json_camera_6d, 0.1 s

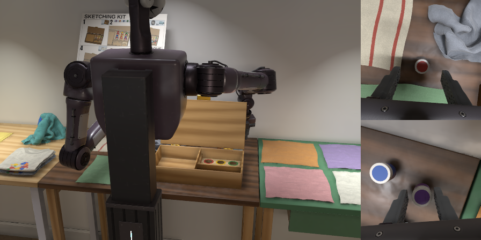R 302 86 1921, -2 84 54, 98 -7 16, 40. L -235 76 1801, 6 77 63, 99 5 -16, 64. Base. Camera 814, -1 -93 -36
{"right": {"position": [0.302, 0.086, 1.921], "rotation": [-0.174, -0.540, 0.824, 0.984, -0.075, 0.159], "gripper": 0.040}, "left": {"position": [-0.235, 0.076, 1.801], "rotation": [0.157, -0.630, 0.761, 0.986, 0.051, -0.161], "gripper": 0.064}, "base": [0.000, 0.000, 0.000]}

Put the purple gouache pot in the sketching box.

{"right": {"position": [0.303, 0.086, 1.922], "rotation": [-0.174, -0.539, 0.824, 0.984, -0.073, 0.160], "gripper": 0.035}, "left": {"position": [-0.235, 0.076, 1.801], "rotation": [0.157, -0.630, 0.761, 0.986, 0.052, -0.161], "gripper": 0.064}, "base": [0.000, 0.000, 0.000]}
